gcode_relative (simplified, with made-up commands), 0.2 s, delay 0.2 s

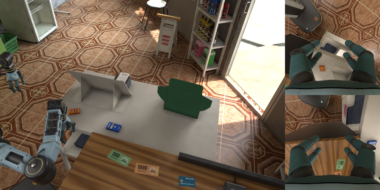R 362 -280 1040, 0 0 -100, 94 34 0, 64, tips 19 -40 131, 19 40 131, -19 41 131, -19 -40 131. L 365 280 1042, 0 0 -100, 63 77 0, 60, tips 19 38 131, 19 -38 131, -19 -38 131, -19 38 131. Base. Camera 100 -1061 2022, 54 49 -68, 68 -73 2

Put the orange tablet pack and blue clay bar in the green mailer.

T1 G91 G1 X0.7 Y0.0 Z-0.3 A0.0 B-0.2 C0.0 S64.5
T2 G91 G1 X0.7 Y0.0 Z-0.2 A0.0 B-0.2 C0.0 S60.0
M100 (base) 30.0 -1.5 1.7
